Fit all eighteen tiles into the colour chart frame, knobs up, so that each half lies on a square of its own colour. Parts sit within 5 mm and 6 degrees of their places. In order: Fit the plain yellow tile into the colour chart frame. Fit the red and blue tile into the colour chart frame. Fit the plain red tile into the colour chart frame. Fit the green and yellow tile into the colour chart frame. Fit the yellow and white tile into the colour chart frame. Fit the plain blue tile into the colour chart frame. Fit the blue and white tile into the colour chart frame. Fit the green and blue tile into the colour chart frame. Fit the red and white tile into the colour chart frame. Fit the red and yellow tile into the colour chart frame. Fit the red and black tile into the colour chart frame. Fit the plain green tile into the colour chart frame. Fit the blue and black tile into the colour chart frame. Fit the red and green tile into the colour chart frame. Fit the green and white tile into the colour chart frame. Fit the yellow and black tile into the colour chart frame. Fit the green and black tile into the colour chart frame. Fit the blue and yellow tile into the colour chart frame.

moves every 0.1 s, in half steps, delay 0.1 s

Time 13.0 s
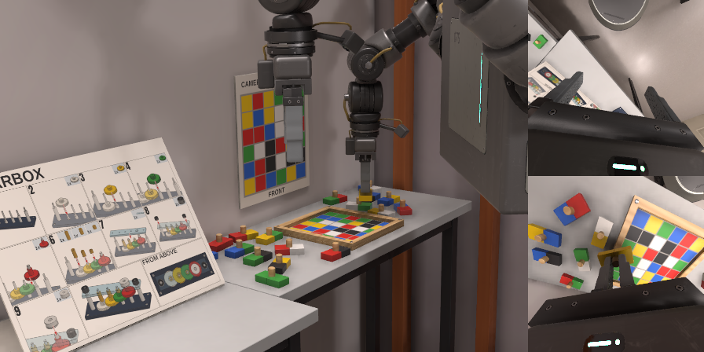C513 R553617694500600500497500400012e603509686 L510555513500600500500500400110e515466453

R377504427500414500500
R380506428500414500500
R390506434500422500500
R404506443500432500500
R427506457500450500500
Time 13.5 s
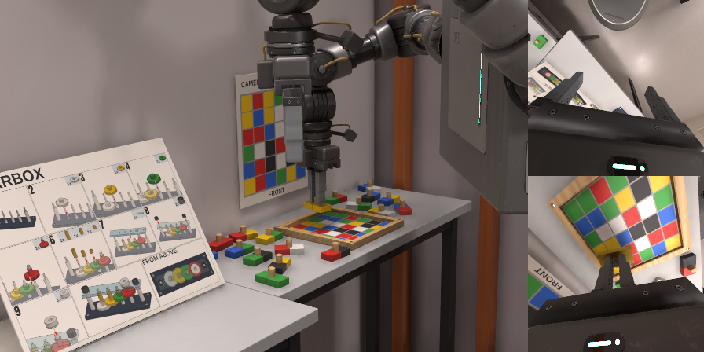C513 R525619677500600500561500421012e582526689 L509555513500600500500500400110e515466453

R451508472500466500500
R476522485500482500500
R490532494
R500530500
R502516499
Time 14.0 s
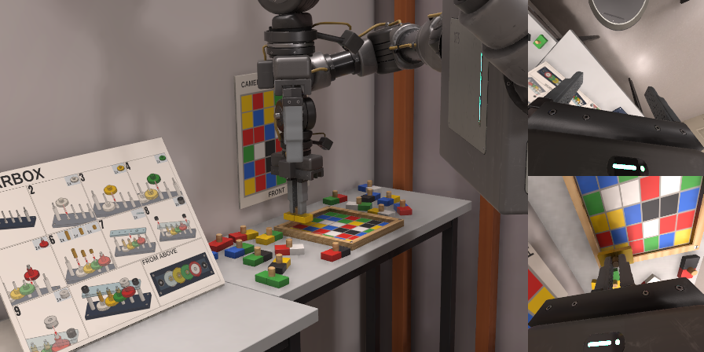C513 R516623672501600500577499436012e570535687 L510555513500600500500500400110e515466453

hold
hold
hold
R500500500
hold
R498506501
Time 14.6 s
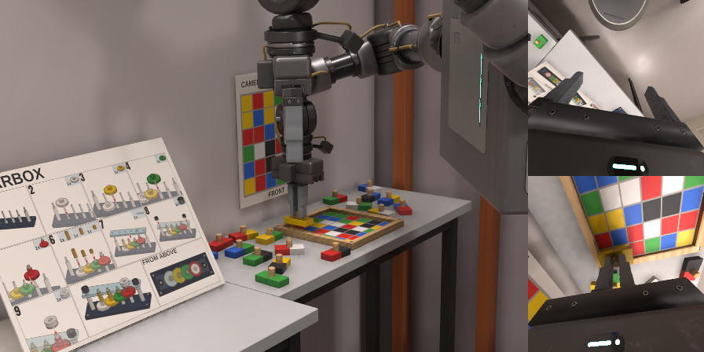C513 R516624672500600500577500436012e570536687 L510555513500600500500500400110e515466453

R496518500
R495524498
R497520499
R497512499501500502510
R500504500501500502508
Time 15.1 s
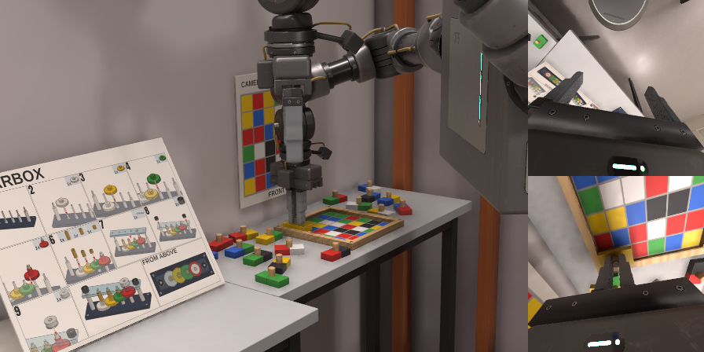C513 R515628672501600500577499436012e569538686 L509555513500600500500500400110e515466453

hold
R500500500
R500490500
R500470500
R506458503500498500508
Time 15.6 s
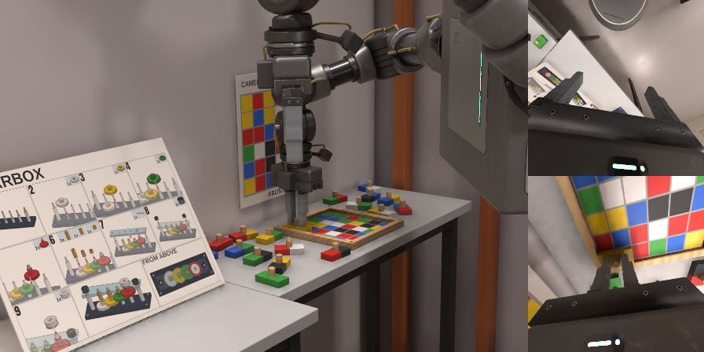C513 R515629672500600500577500436020e569537686 L509555513500600500500500400110e515466453

R522466511500492500500
R544482524500484500500
R567490537499478498500
R587494549499470498500
R601494557500464500500
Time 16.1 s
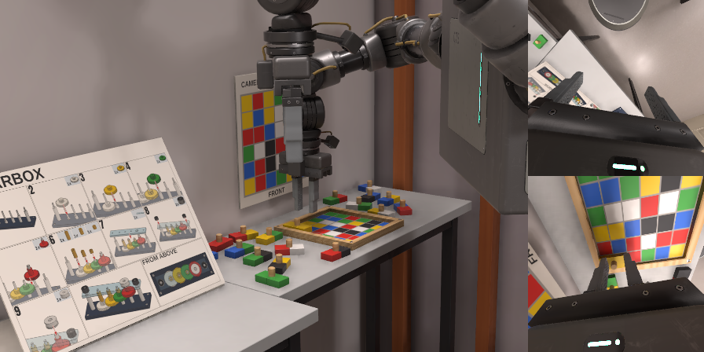C513 R522622676500600500582500443028e577531688 L509555513500600500500500400110e515466453

R609494560500462500500e589426500
R610494561500462500500
R610498561498462501500
R610500561498462501500
R608502562500462500500
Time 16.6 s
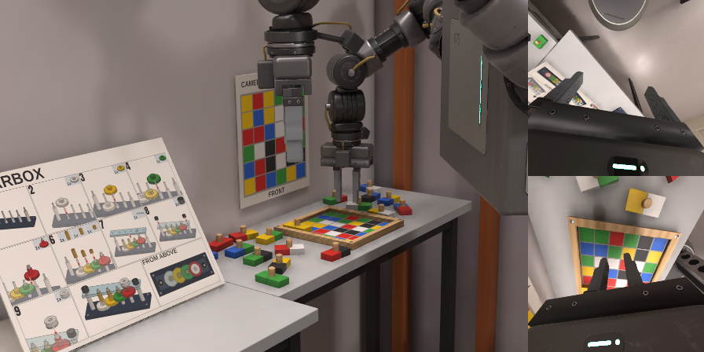C513 R547621690500600500596500470028e596514688 L510555513500600500500500400110e515466453

R611502563500460500500
R605504560500462500500
R594508552501468502500
R574510542501474502500
R555508532500480500500e516496496
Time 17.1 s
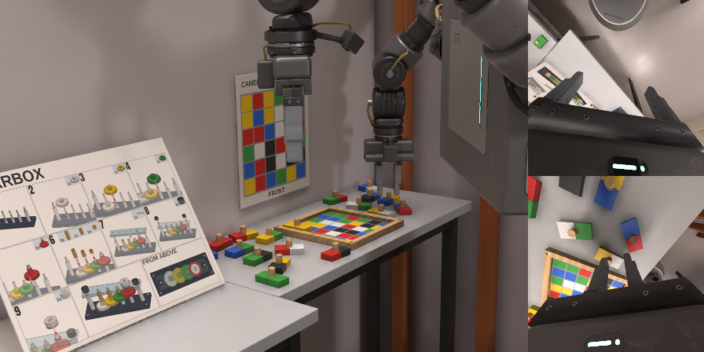C513 R572622704500600499600500501028e605503685 L510555513500600500500500400110e515466453

R533506519500488500500
R514506509
hold
hold
hold
